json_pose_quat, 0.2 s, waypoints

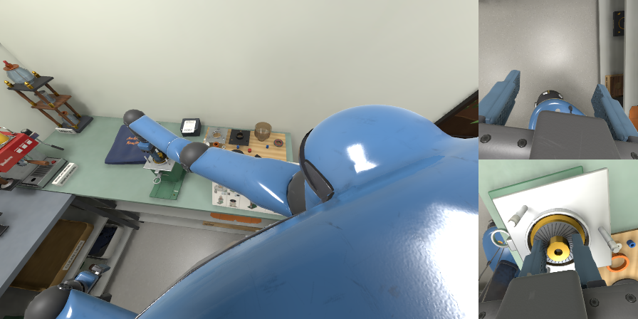R 702 -23 1003, 0 0 -100, 67 -75 0, 35. L 375 387 920, 29 18 -94, 50 -86 -1, 94. Base. Head -38 55. Camera 87 -44 1636, 45 -35 -82, -62 -79 0
{"right": {"position": [0.702, -0.023, 1.003], "rotation": [0.001, -0.934, -0.357, 0.000], "gripper": 0.035}, "left": {"position": [0.375, 0.387, 0.920], "rotation": [0.048, -0.951, -0.255, -0.166], "gripper": 0.094}, "base": [0.000, 0.000, 0.000], "head": [-0.663, 0.960]}

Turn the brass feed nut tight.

{"right": {"position": [0.702, -0.024, 1.002], "rotation": [0.001, -0.832, -0.554, 0.001]}, "left": {"position": [0.376, 0.387, 0.920]}}
